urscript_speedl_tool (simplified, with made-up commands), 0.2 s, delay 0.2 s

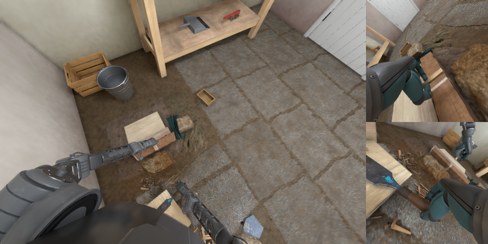R -14 1085 -138, 5 100 -5, -71 7 70, 24, tips 15 24 125, 22 63 126, 4 63 125, -13 64 121. L -250 1037 200, -8 99 15, -87 1 -49, 2, tips 18 -34 106, 18 -57 108, 7 -45 63, -10 -43 55. Base. Camera 1155, 0 93 36, 100 0 0

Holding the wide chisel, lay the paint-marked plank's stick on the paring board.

right: speedl(in_tool([0.000, 0.000, 0.000, 0.00, 0.00, 0.00]), a=5)
right: rq_move(230)
right: set_thumb([0.000, 0.000, 0.000])
right: set_index([0.000, 0.000, 0.000])
right: set_middle([0.000, 0.000, 0.000])
right: set_ring([0.000, 0.000, 0.000])
left: speedl(in_tool([0.133, 0.030, -0.065, 0.06, 0.00, 0.36]), a=5)
left: rq_move(255)
left: set_thumb([0.000, 0.000, 0.000])
left: set_index([0.000, 0.000, 0.000])
left: set_middle([0.000, 0.000, 0.000])
left: set_ring([0.000, 0.000, 0.000])
set_base([0.000, 0.000, 0.00])
